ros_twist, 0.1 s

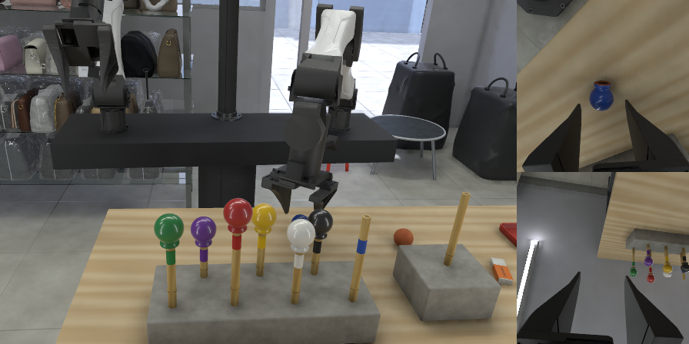R 377 -301 1036, 80 -1 -60, 1 100 0, 58. L 494 85 842, 13 -13 -98, 59 81 -2, 58. Camera 1199 -141 1252, -89 18 -41, 17 98 5

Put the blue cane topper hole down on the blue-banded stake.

right_twist: {linear: {x: 0.000, y: 0.000, z: 0.000}, angular: {x: 0.00, y: 0.00, z: 0.00}}
right_gripper: {position: 0.058}
left_twist: {linear: {x: -0.021, y: 0.003, z: -0.087}, angular: {x: 0.00, y: 0.08, z: 0.00}}
left_gripper: {position: 0.058}
